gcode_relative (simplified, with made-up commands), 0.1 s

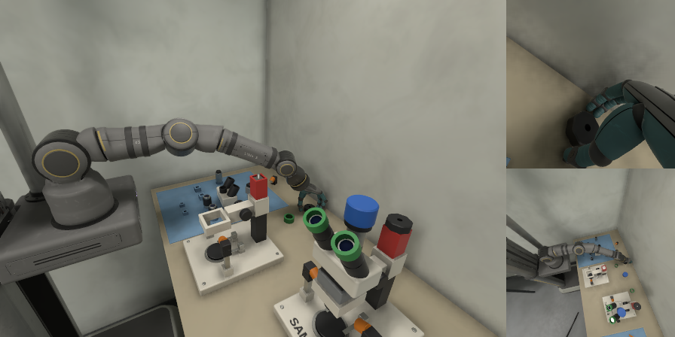R 709 -126 792, 0 1 -100, 97 -26 0, 54, tips 13 6 104, 17 73 105, 3 73 105. Base. Camera 219 -658 1284, 40 80 -44, 89 -45 -1

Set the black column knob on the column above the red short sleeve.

G91 G1 X0.0 Y0.0 Z0.0 A0.0 B0.0 C0.0 S40.0
M100 (thumb) 0.0 6.0 0.0
M100 (index) 0.0 -5.0 0.0
M100 (middle) 0.0 -4.9 0.0
